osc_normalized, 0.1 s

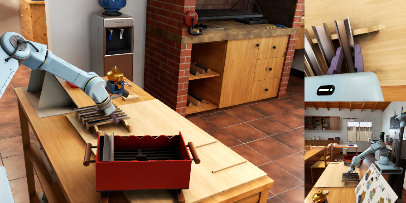R 632 349 50, 50 -1 -87, 0 -100 1, 29. Base. Camera 123 -796 657, 47 79 -38, 87 -50 4

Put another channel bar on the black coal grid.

[-0.003, -0.003, 0.056, 0.000, 0.000, 0.000, 0.99, 0.000, 0.000, 0.000]
